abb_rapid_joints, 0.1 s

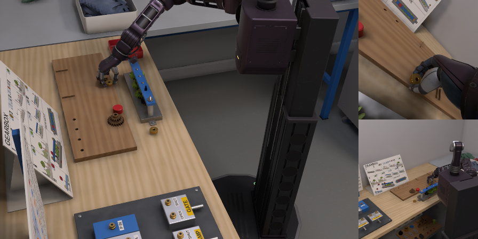R joints 84 38 -114 86 -127 35 -124, 589 -137 31, 0 0 -100, 96 29 0, 25, tips 13 19 105, 21 56 107, 5 57 106, -9 33 56, -18 33 50. Torso joints 706. Base. Camera 362 1374 1131, -3 -76 -65, -100 1 3
MoveAbsJ [84.4,38.3,-113.7,86.0,-127.3,35.1,-123.9], vmax, fine, tool0;
g_MoveTo 24.8;
Set_thumb [12.7,18.9,105.1];
Set_index [20.5,55.8,106.6];
Set_middle [5.1,56.7,105.9];
Set_ring [-8.5,33.5,55.8];
Set_little [-17.8,32.7,50.1];
Set_torso [706.3];
Set_base [0.0,0.0,0.0];

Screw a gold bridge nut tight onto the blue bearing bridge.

MoveAbsJ [84.3,38.3,-113.8,85.9,-127.1,35.1,-124.0], vmax, fine, tool0;
g_MoveTo 9.0;
Set_thumb [13.2,28.7,103.0];
Set_index [20.2,50.1,105.6];
Set_middle [5.1,52.8,104.3];
Set_ring [-8.6,33.4,55.2];
Set_little [-18.0,33.1,49.7];
Set_base [-0.2,0.1,0.0];
